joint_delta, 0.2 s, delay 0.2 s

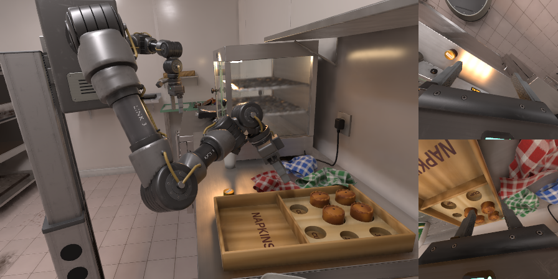R joints 8 26 -19 116 29 -96 25, 505 -372 118, 43 -26 -86, 52 86 0, 58. L joints 97 51 -106 126 -79 -2 164, 417 324 225, 0 0 -100, 0 100 0, 110. Torso joints 945. Base. Camera 31 -913 456, 39 87 -30, 90 -43 -7

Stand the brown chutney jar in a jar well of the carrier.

R513535337583431476650500 B500500500
